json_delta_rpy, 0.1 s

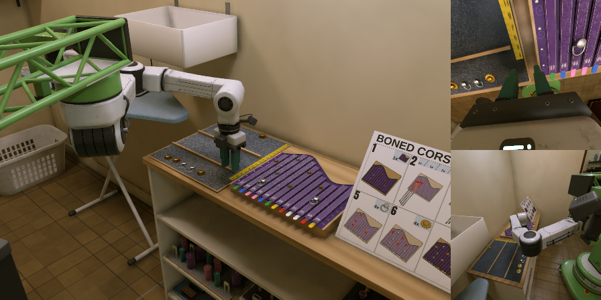R 689 -185 74, 0 0 -100, -40 -92 0, 33. Base. Camera -361 -617 752, 81 34 -48, 38 -93 -3

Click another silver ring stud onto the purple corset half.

{"arm": {"position": {"x": 1.2, "y": 22.9, "z": 0.4}, "grip": 0.36}}
